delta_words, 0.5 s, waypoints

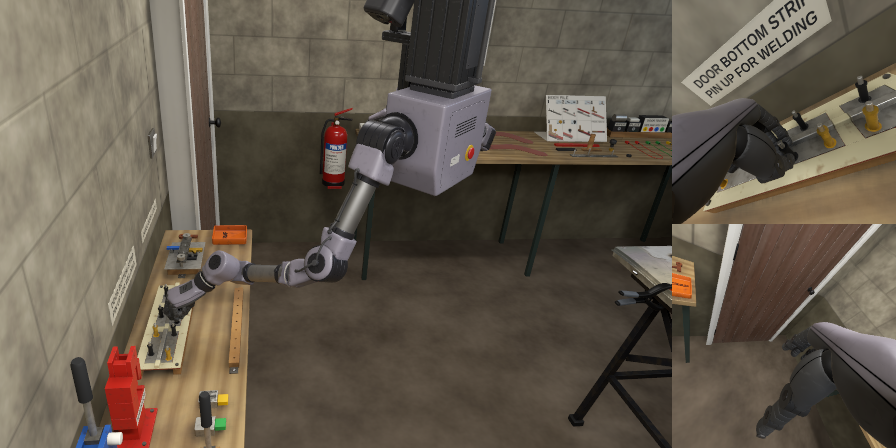R 196 676 2036, 0 100 0, -78 0 62, 96, tips 15 -12 123, 26 105 124, 5 106 125, -16 106 122, -40 102 103. L -414 993 1260, -17 98 2, 94 16 30, 5, tips 16 -38 122, 22 -65 127, 5 -51 122, -12 -43 56, -28 -40 51. Base. Camera 1892, 3 46 89, 100 -5 0

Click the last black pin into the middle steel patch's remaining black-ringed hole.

R right 0 L left 1 up 42 tipaway 0 open 18t499511501i500499499m500485503r500503510l501503508 B500500500
